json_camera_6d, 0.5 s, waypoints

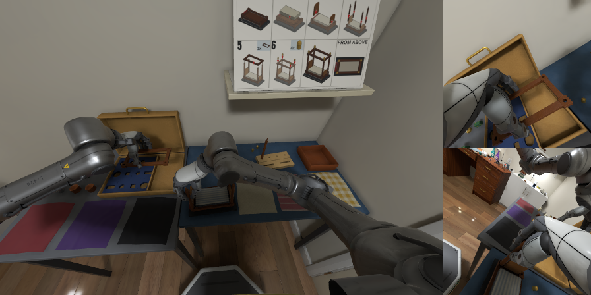R -115 170 529, -5 76 65, -99 3 -11, 3, tips 17 40 134, 26 59 136, 6 60 135, -11 47 60. L -310 31 605, 11 69 71, 6 71 -70, 82, tips 10 0 133, 24 -98 135, 6 -99 136, -11 -98 131. Base. Head -4 45. Camera 633, 0 -71 -71
{"right": {"position": [-0.115, 0.170, 0.529], "rotation": [0.103, 0.651, -0.752, -0.993, 0.026, -0.113], "gripper": 0.003, "thumb": [0.017, 0.040, 0.134], "index": [0.026, 0.059, 0.136], "middle": [0.006, 0.060, 0.135], "ring": [-0.011, 0.047, 0.060]}, "left": {"position": [-0.310, 0.031, 0.605], "rotation": [0.992, -0.119, -0.034, 0.062, 0.710, -0.701], "gripper": 0.082, "thumb": [0.010, 0.000, 0.133], "index": [0.024, -0.098, 0.135], "middle": [0.006, -0.099, 0.136], "ring": [-0.011, -0.098, 0.131]}, "base": [0.000, 0.000, 0.000], "head": [-0.069, 0.785]}

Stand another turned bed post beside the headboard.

{"right": {"position": [-0.115, 0.170, 0.529], "rotation": [0.102, 0.653, -0.750, -0.993, 0.028, -0.111], "gripper": 0.007, "thumb": [0.017, 0.038, 0.135], "index": [0.025, 0.061, 0.136], "middle": [0.006, 0.062, 0.135], "ring": [-0.011, 0.047, 0.060]}, "left": {"position": [-0.310, 0.031, 0.605], "rotation": [0.993, -0.118, -0.032, 0.062, 0.710, -0.701], "gripper": 0.067, "thumb": [0.009, -0.012, 0.134], "index": [0.025, -0.092, 0.136], "middle": [0.007, -0.097, 0.135], "ring": [-0.011, -0.096, 0.131]}, "base": [0.000, 0.000, 0.001], "head": [-0.069, 0.784]}
